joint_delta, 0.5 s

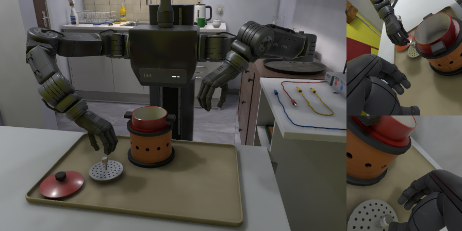R joints 102 35 -114 82 139 -52 -64, 549 -90 97, 0 4 -100, 0 100 4, 28, tips 12 19 104, 17 59 106, 3 59 105, -10 60 102, -23 61 91. L joints 103 65 -88 106 116 -68 -27, 478 209 220, 0 0 -100, -37 93 0, 27, tips 13 -19 104, 18 -60 105, 3 -59 105, -10 -60 102, -23 -61 92. Torso joints 596. Base. Camera 1182 211 503, -90 -14 -41, -16 99 0

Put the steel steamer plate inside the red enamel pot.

R460495503491485522483504t500498501i500502500m500503500r500502500l500502500 L500500500500499501501501t500501500i500500500m500500500r500500500l500500500 B500500500
